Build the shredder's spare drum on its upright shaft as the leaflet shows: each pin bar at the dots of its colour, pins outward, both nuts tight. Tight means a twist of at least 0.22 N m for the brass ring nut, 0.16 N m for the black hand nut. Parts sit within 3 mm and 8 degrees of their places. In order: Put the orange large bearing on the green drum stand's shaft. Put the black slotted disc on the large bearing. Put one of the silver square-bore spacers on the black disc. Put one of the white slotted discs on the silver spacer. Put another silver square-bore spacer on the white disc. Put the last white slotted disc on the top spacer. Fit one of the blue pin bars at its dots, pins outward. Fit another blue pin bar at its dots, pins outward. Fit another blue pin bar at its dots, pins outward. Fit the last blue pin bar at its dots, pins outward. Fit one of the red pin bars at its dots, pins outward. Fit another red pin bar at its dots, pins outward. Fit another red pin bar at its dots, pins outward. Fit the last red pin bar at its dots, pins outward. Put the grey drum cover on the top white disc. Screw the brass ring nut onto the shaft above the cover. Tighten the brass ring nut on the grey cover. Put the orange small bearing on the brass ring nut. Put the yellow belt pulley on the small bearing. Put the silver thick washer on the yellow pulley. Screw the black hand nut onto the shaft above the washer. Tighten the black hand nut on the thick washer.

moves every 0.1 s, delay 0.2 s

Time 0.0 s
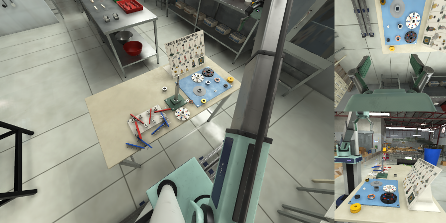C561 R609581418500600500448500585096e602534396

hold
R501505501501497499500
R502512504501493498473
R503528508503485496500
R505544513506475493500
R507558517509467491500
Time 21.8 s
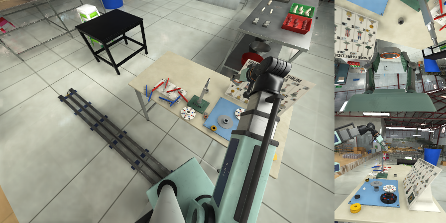C561 R595608366510579561401501515055e581572310

R435513517
R443517513
R463517508
R481514504
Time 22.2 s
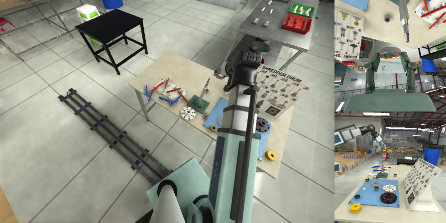C561 R573608374509579561401501514055e563573317

R494508501
R499504500
hold
hold
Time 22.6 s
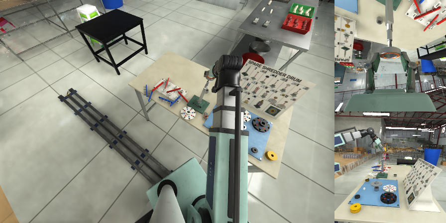C561 R563613377509579561401500514055e555577319

hold
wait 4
R501505501
R501512501501500499500
R501525501
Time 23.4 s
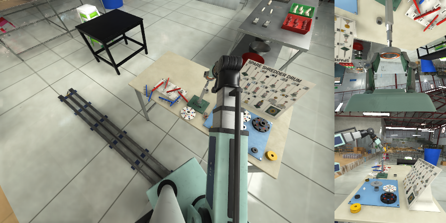C561 R563614377508579561401500514055e555577319

R500534500
R500538500
R500537500
R500533500
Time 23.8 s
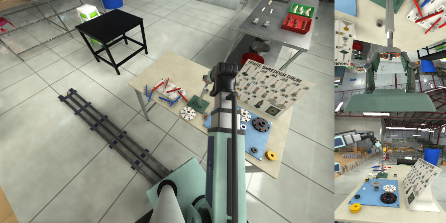C561 R563623377509578562401501514055e555583318

R500532499
R500535499
R500541500
R500550500
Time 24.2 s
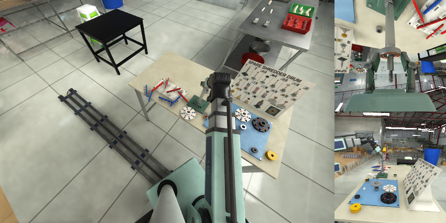C561 R563635377509578562401501514055e555594318

R500555500
R500559499
R500559499
R500557499
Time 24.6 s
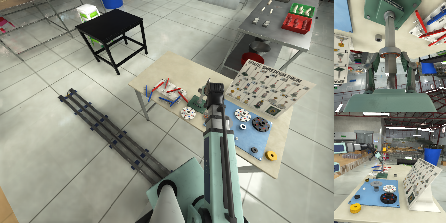C561 R563652377509578562401501514055e555607317

R500552499
R500541499
R500529499
R500517499
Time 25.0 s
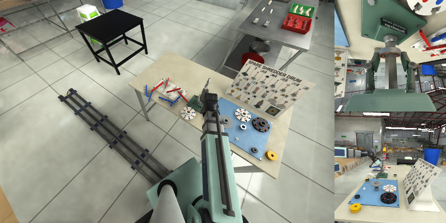C561 R563672377509578562401501514055e555623317

R500510500
R500505500
R500502500500500500512
hold
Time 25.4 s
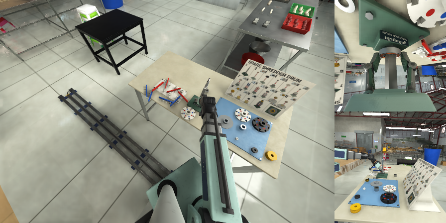C561 R563678377509578562401501514055e555630317

hold
hold
hold
hold
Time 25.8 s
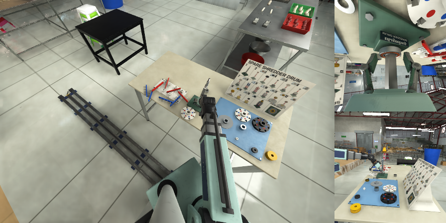C561 R563678377509578562401501514067e555630317

R499495496
R499490491499500500487
R503484481498501501500
R510482471496503501500
R523487460492506502500
R534494452489509503500
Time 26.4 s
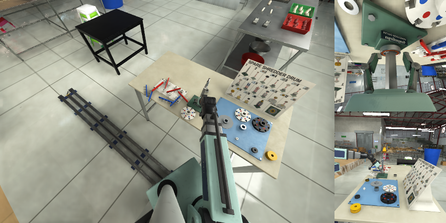C561 R563675374509579561401501514058e555628315

R546500451488510503500
R553502455490509502500
R559502463495507501500
R564501471500504499500
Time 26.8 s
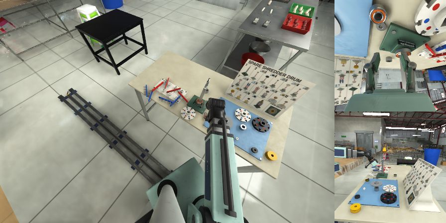C561 R574672359511585551403499522054e562622306

R569499477505502497500
R571499481507501496500
R572499483508501495500
R572499484509501495500
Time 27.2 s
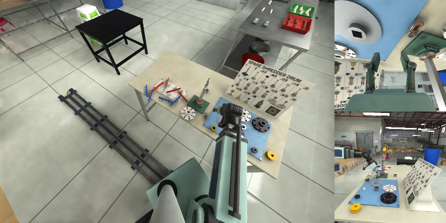C561 R595672348514586549404500528054e577622297

R572498485509500495500
R573498484509500495500
R573498484509501496500
R573498484508504496500
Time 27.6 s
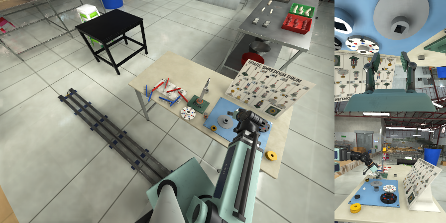C561 R620672342518580557404502528054e595624289

R572497483505511498500
R572497483501520499500
R570496482497528502500
R565496483496533504500
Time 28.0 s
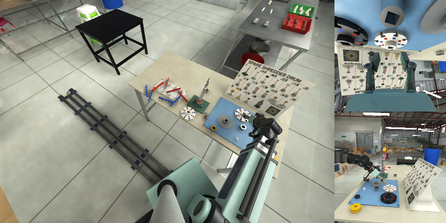C561 R645671337524573564405502533054e614627283

R552496486496530505500
R536497490497523504500
R520498495498514502500
hold
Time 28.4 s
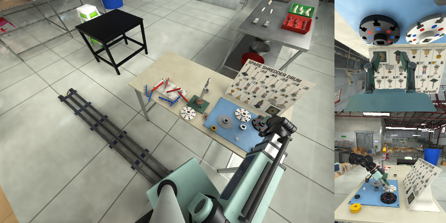C561 R667670331540577550421500562054e626625286

hold
hold
hold
hold
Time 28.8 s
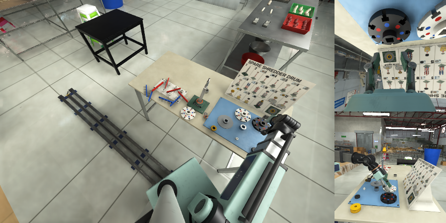C561 R672670329544578544429500571054e629623288

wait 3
R500504500
R500509500
R500518499
R499525499
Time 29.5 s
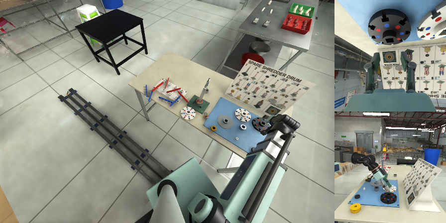C561 R672670329544578544429500571054e629624288

R499527500
R499524500499500501500
R500517500
R500511500
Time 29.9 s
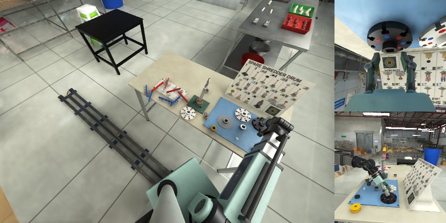C561 R672678329544578544429500571054e629630288

R500506500
hold
hold
R500500500500500500460
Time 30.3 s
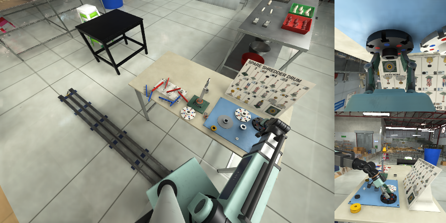C561 R672682329544579543429500571054e629634288

R500500500500500500460
R500500500500500500460
R500500500500500500460
R500500500500500500490
R500500500500500500490
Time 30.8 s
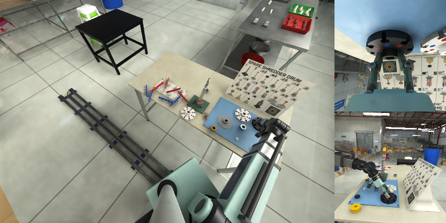C561 R672682329544579543429500571039e629634288

R500500500500500500490
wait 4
R500493500
R500486500
R496472502
R489462504
R476453510
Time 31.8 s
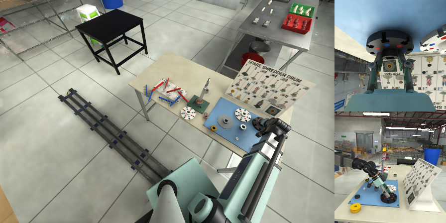C561 R672681329544579543429500571039e629632288

R463450516
R453448520
R448448523
R446448523
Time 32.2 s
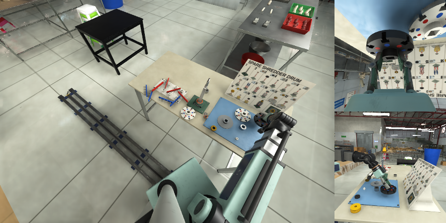C561 R665666332544579543430500571039e623620290

R446448523
R446448523
R446448524
R446448524
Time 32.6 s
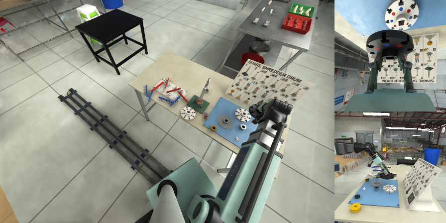C561 R647648340544579543430501571039e607605296

R446448524
R446448524
R446448524
R446448524
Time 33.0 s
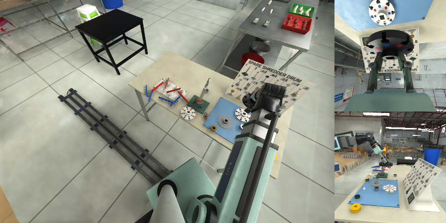C561 R628630348544579543430501571039e592591302

R446450524
R444455525
R443463526
R440475527
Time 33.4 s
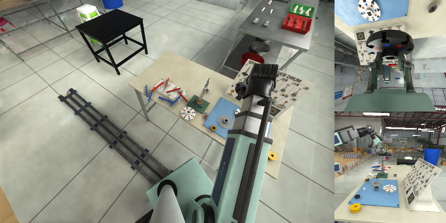C561 R609612356544579543430501571039e577576310

R437486528
R433498530
R432507530
R437514527
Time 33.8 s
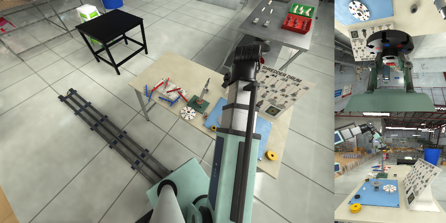C561 R589602365544579543430501571039e560567318

R447517523
R465515514
R483513507
R495508502
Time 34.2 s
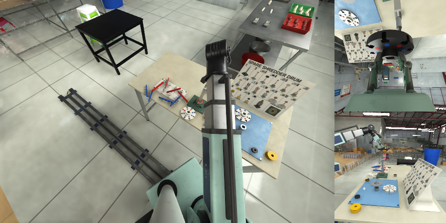C561 R567606375544579543430501571039e542570327

R499504500
hold
hold
hold
